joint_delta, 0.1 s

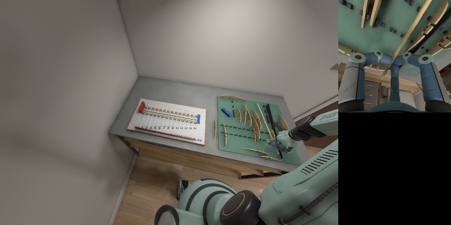R joints 42 42 104 -4 27 52, 368 -363 55, 1 -11 -99, 0 -99 11, 4, tips 0 -14 131, 5 4 132, -8 5 131. Torso joints 319. Base. Camera 37 224 737, 53 11 -84, 20 -98 0

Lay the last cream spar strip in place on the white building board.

R500495500501506499496t500503499i496497497m502499499 B500500500
